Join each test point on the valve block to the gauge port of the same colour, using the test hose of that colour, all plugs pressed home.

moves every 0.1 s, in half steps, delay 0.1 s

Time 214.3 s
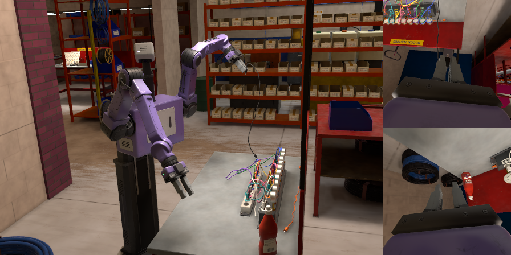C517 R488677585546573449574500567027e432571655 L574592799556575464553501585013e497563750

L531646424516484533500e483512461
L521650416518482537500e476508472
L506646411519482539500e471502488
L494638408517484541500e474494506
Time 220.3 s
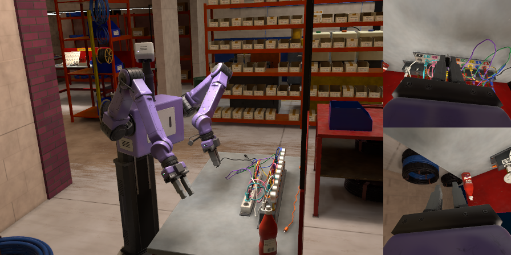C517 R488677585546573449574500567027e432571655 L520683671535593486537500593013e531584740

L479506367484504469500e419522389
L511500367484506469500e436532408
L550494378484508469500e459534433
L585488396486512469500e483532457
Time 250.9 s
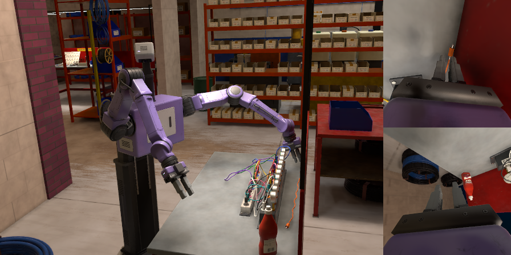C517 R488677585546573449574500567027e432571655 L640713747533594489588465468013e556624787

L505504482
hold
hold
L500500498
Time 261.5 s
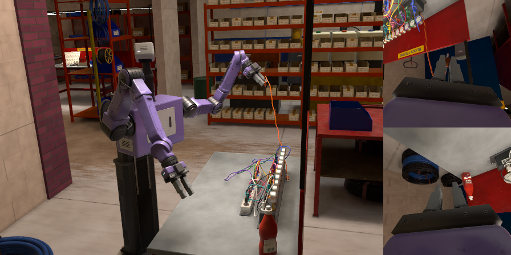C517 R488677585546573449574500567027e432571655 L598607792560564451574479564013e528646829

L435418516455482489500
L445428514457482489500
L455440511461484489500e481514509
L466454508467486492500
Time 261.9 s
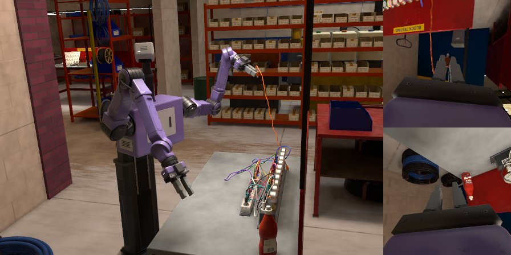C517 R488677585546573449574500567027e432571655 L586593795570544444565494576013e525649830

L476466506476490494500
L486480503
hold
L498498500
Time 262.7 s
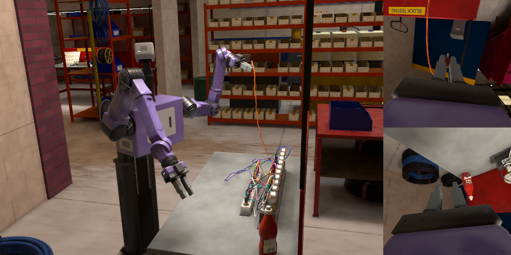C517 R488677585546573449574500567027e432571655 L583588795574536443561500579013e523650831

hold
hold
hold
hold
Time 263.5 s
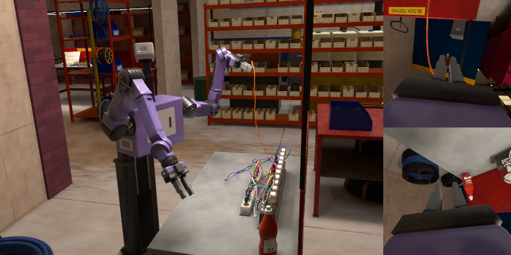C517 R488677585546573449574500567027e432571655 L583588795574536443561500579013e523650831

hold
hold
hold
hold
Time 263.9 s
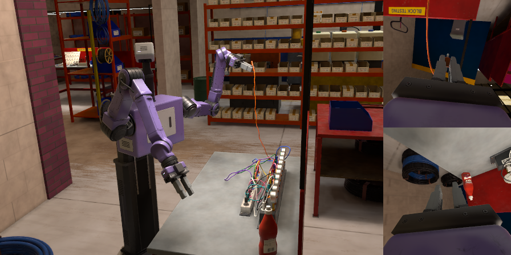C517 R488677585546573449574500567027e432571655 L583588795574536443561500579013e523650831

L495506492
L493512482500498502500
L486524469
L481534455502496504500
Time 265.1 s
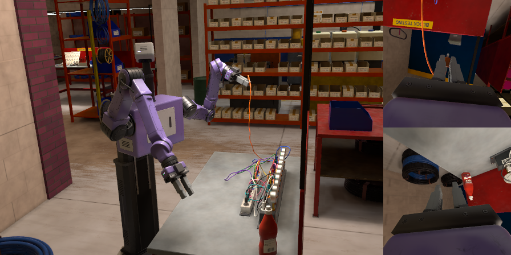C517 R488677585546573449574500567027e432571655 L574606773575542449556501583013e516659832

L502524438502496506500
L514514437502496506500
L522510432502496506500
L523510426504496504500
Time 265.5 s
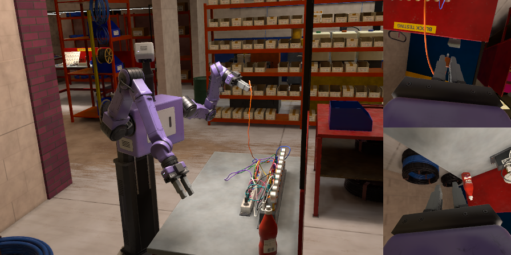C517 R488677585546573449574500567027e432571655 L575611761574546452554502584013e519655831

L523514416502496504500
L520520406502496504500
L517526397502496504500
L513534387502496504500
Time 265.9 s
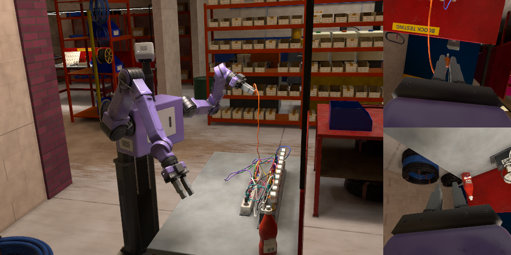C517 R488677585546573449574500567027e432571655 L579614746574549454552501586013e526645830

L506542379502496504500
L498552376502496504500
L488560375502496504500
L480568375502496504500
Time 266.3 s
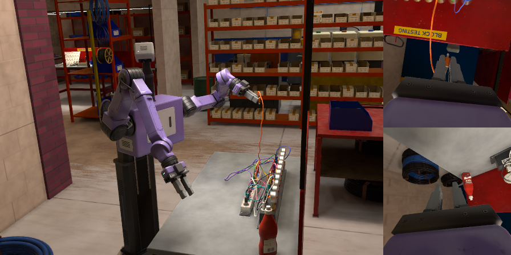C517 R488677585546573449574500567027e432571655 L580620729574551457549501587013e533636826

L468574382502496506500
L461580388502496506500
L453584399502496506500
L448584409
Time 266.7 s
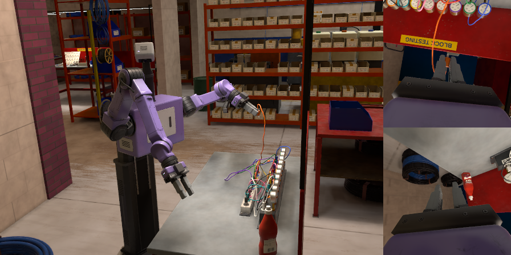C517 R488677585546573449574500567027e432571655 L574634707574555460547501588013e546621810

L445584423502498504500
L442582434502498506500
L440580448502496506500e528476410
L443574456502496506500
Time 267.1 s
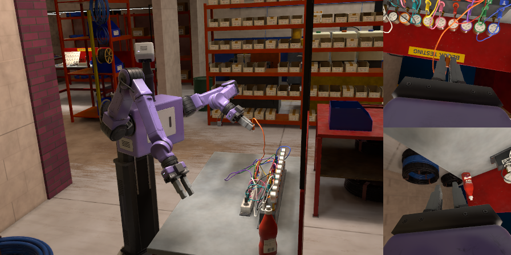C517 R488677585546573449574500567027e432571655 L566647696573557462545501589013e551615799

L446572465502496506500
L450568471502496506500
L460566473504496506500
L472566468504496506500
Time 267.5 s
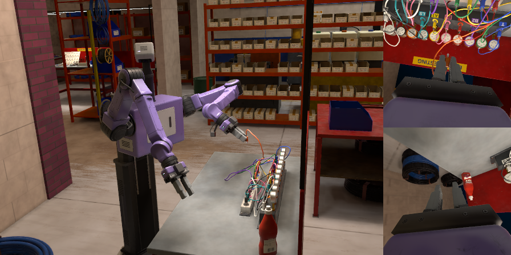C517 R488677585546573449574500567027e432571655 L557660690572560465542501591013e555612782

L489568457504496506500e509510425
L505570450502496506500e507520427
L521574455502496504500e508530443
L534578464502496504500e507534457
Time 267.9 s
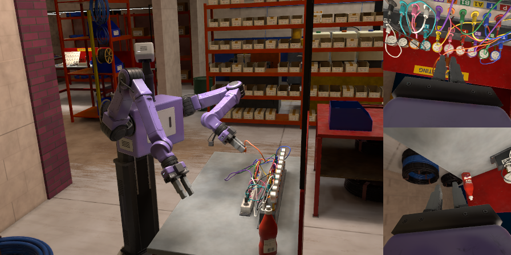C517 R488677585546573449574500567027e432571655 L556671682571563469540500592013e556614770

L540582475e508540475
L539584483500498504500
L531584490
L524580494
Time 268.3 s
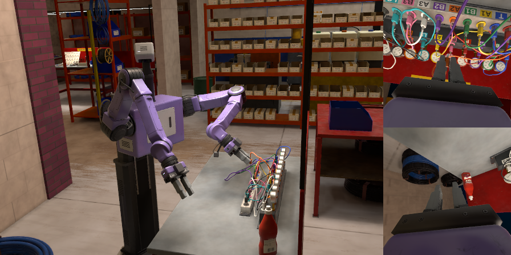C517 R488677585546573449574500567027e432571655 L562684679571564471538500592013e557619766

L512568497
L506558500
L502544502
L500532500
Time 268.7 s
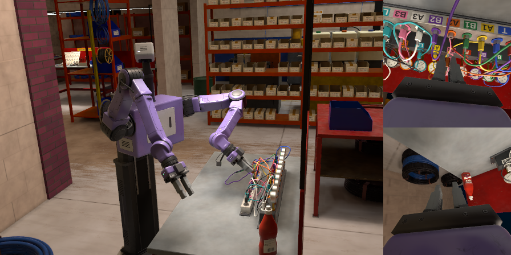C517 R488677585546573449574500567027e432571655 L564696678571564471538500592013e558624763

L500518500
L500510500
hold
hold
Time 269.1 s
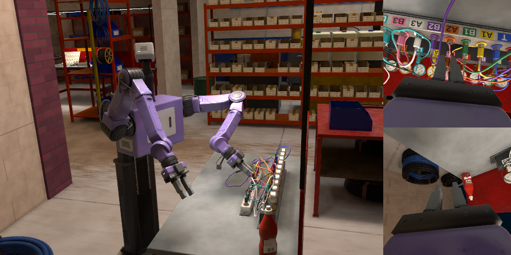C517 R488677585546573449574500567027e432571655 L564698678571564471538500592013e558625762

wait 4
L500512500502500500500e500510494
L500522500e499518492
L500532500
L500532500502500500500
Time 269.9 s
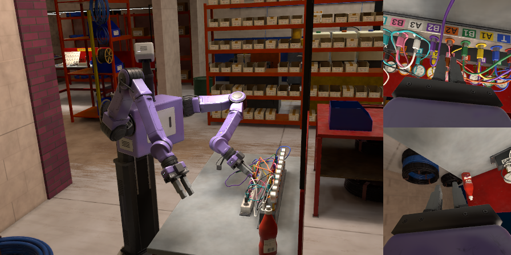C517 R488677585546573449574500567027e432571655 L564700678571565471538499592013e558627762

L500528500
L500522500
L500520500
L500518500
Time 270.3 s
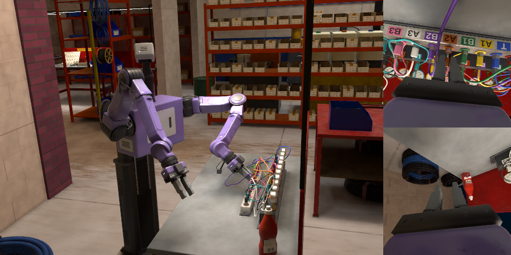C517 R488677585546573449574500567027e431571655 L564705678571565472538499592013e558629760

L500514502
hold
hold
hold
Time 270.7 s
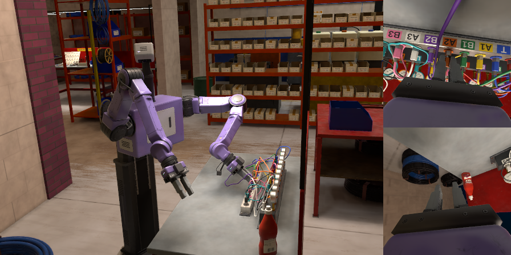C517 R488677585546573449574500567027e431571655 L564706678571564471538499592013e557630760

L502514500502500504500
L502520500502500506500
L502524500503500508500
L502528500503500508500
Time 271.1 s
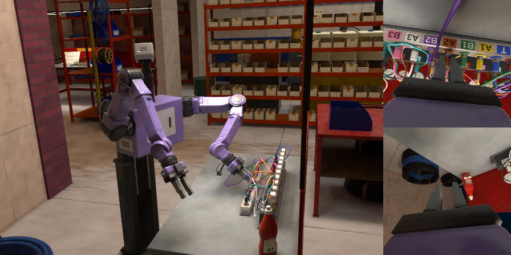C517 R488676585546573449574500567027e431571655 L564707678571564471538499592013e557630759

hold
hold
hold
L502510500502500504500
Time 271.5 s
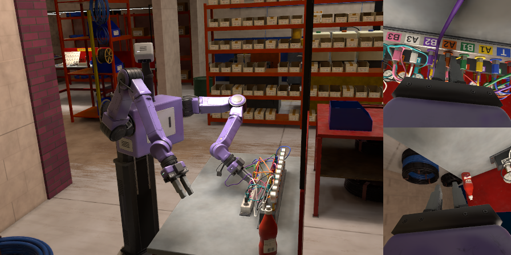C517 R487676585546573449574500567027e432571655 L564707678571565472538499592013e557630759

L500502500500500500514
hold
hold
hold
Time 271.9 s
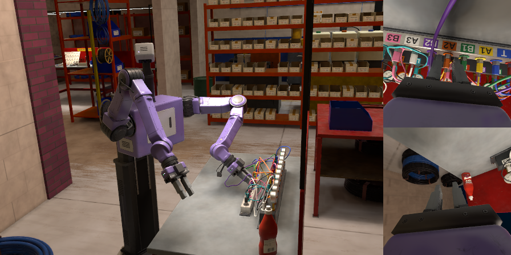C517 R488677585546573449574500567027e431571655 L564708678571565472538499592027e557630759

L498496502
L492492505502500504500
L482484507502500506500
L469470512502500506500
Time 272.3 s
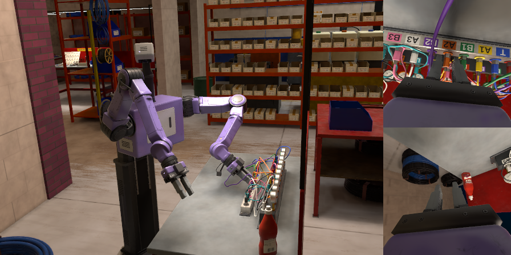C517 R488677585546573449574500567027e431571655 L563707679570566472538499592027e558629760

L459454517504502504500e501480514
L455436521510506505500e502472524
L457422523518514507500e500458532
L468414526527520510500e496450538
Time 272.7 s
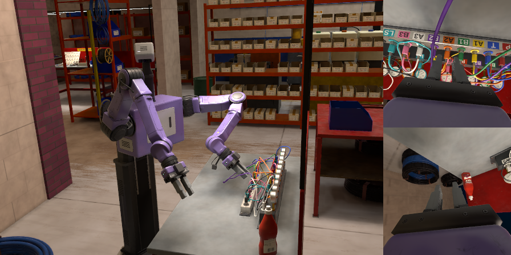C517 R488677585546573449574500567027e432571655 L557699681567569473540497592027e558627762

L478410528531526512500
L495416540535528514500
L512428555537528514500
L527448572537528514500
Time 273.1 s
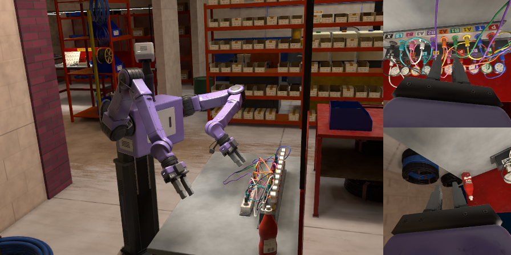C517 R488677585546573450574500567027e432571655 L554684688558578477555483582027e557617773

L538468586537528514500e489508607
L546486591537530516500
L550498595537530516500
L550508595539530515500
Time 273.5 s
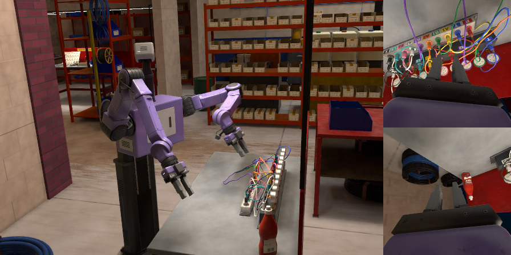C517 R488677585546573449574500567027e432571655 L561680702548587485570473566027e554619791

L550512595539528513500
L550514593539528513500
L552516593537528514500
L552520593537528514500
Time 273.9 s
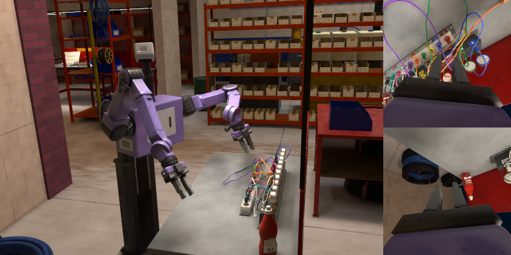C517 R488677585546573449574500567027e432571655 L569682718539592497582467547027e550623803

L552522593537528514500
L550524593537528514500
L550526593537530514500
L550528591537530514500
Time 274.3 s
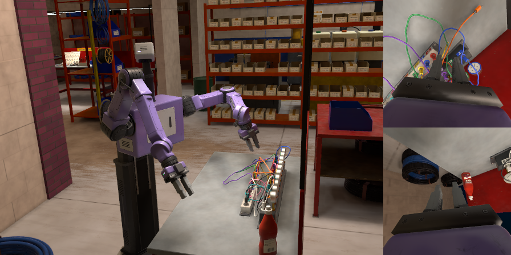C517 R488677585546573449574500567027e432571655 L578685733532594511591466526027e547627810

L550532591537530514500
L550534589537528514500
L550536589537528514500
L550536589537528512500
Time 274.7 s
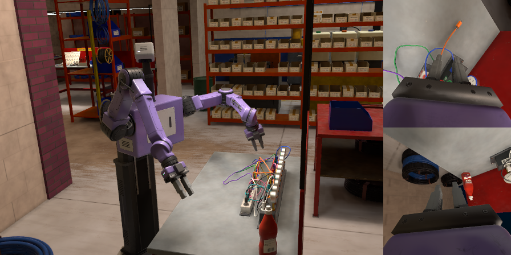C517 R488677585546573449574500567027e432571655 L586691748527593525596471503027e545629813

L548538587537530512500
L548540587537530514500
L548542583537530514500
L543546575537528514500
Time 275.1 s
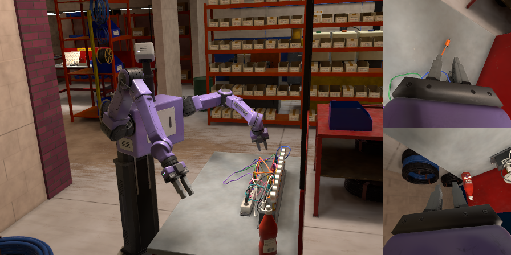C517 R488677585546573449574500567027e432571655 L593697761526589538596479484027e544631814

L536550564537528512500
L525550546535528512500e519504477
L516548529533526512500e522504470
L507538514527522508500e520504471
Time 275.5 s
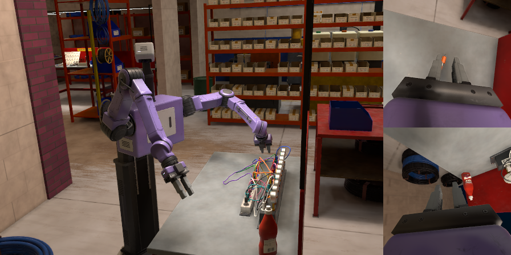C517 R488677585546573449574500567027e432571655 L599706772526581553593493464027e546632811

L502528506518516507500e516502475
L500518502510510503500e511502485
Le505502492
L500504500
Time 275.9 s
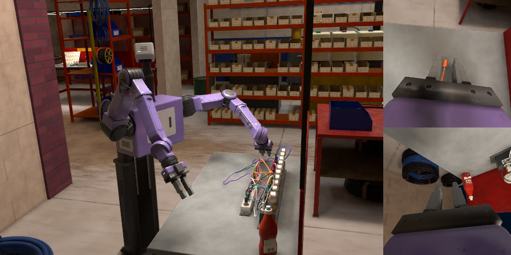C517 R488677585546573449574500567027e432571655 L599710772528577558590500457027e548632808

hold
hold
L498512502
L498524504
L498538504500502500500
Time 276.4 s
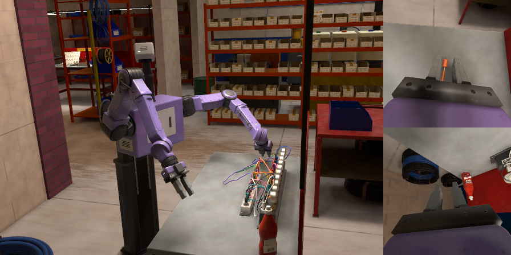C517 R488677585546573449574500567027e432571655 L599711772528577558590500456027e548632808

L500540502
L500532500
L500520500500502500500
hold
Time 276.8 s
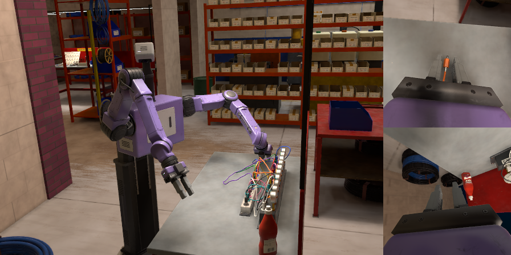C517 R488677585546573449574500567027e432571655 L599717773529576558590500456027e550633805

hold
hold
L500500498500500500497
L500500500500500500496
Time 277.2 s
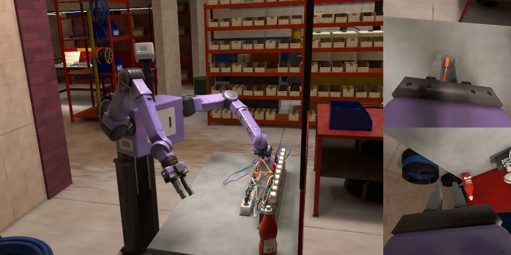C517 R488677585546573449574500567027e432571655 L599718773529577557589500455024e550633805

hold
L500500500500500500497
hold
L500500500500500500497
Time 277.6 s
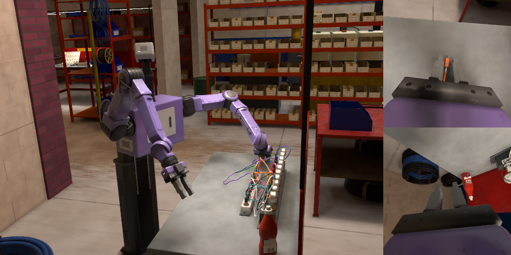C517 R488677585546573449574500567027e432571655 L599718773529576557589500455020e550633805

hold
L500500500500500500497
hold
L500500500500500500497
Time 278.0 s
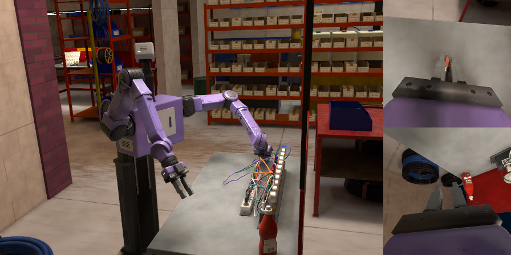C517 R488677585546573449574500567027e432571655 L599718773529576557589500455014e550633805

hold
hold
L500500500500500500496
L500506500500500500509
L498512500
L498514500
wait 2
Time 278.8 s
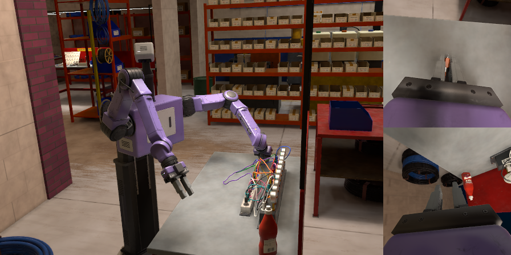C517 R488677585546573449574500567027e432571655 L599719773529576558589500455015e550633805

hold
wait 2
L500504502500500502490
hold
hold
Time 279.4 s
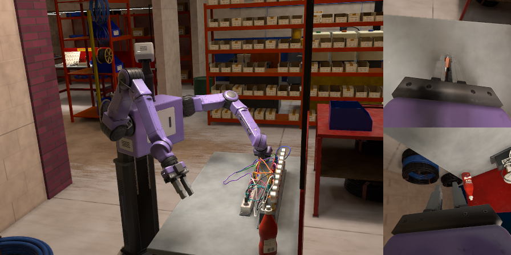C517 R488677585546573449574500567027e432571655 L599719773529576558589500455014e550633804

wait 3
L504488496498498500500
L505472488496498498500
L508446473488492497500
L507426459480486493500
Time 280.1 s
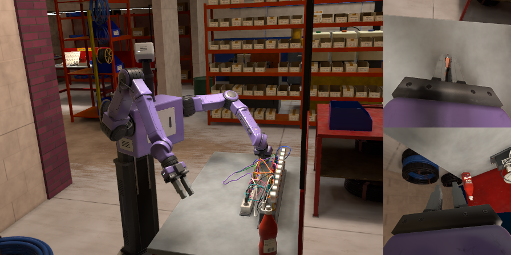C517 R488677585546573449574500567027e432571655 L600718772529577557590500455013e550633805

L504412436469480492500
L498408416465474490500
L491412398461472491500
L487418387461472491500e512480475
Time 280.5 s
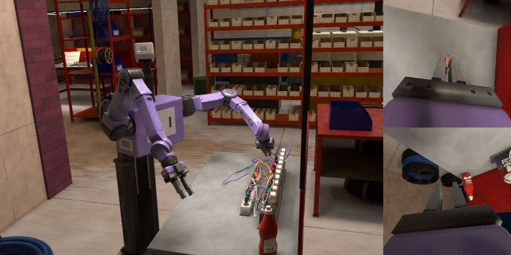C517 R488677585546573449574500567027e432571655 L600703761527584546594488467013e549628806

L482426379461472491500e514478469
L480432375461474489500
L478438373461474489500
L478438371459474489500
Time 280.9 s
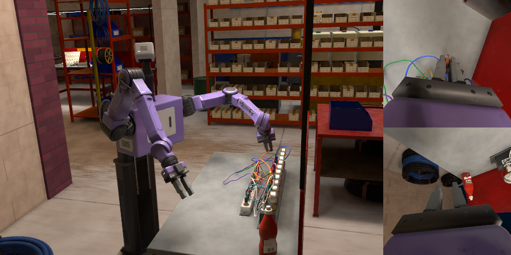C517 R488677585546573449574500567027e432571655 L597690741526591531596477486013e552624799

L476436371459472491500
L478436371459472491500
L478436371459472491500
L475440369459474489500e510474441
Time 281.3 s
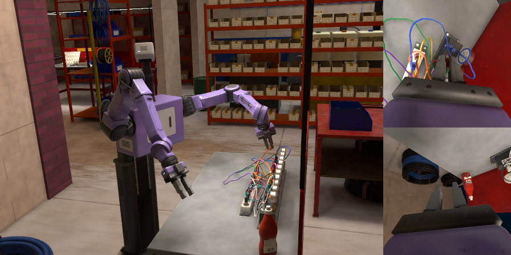C517 R488677585546573449574500567027e432571655 L594681722528595516595471505013e554620793

L473444367459474489500e508478441
L471450366459474489500e506478439
L471458366459474489500e505480429
L469464364459474489500
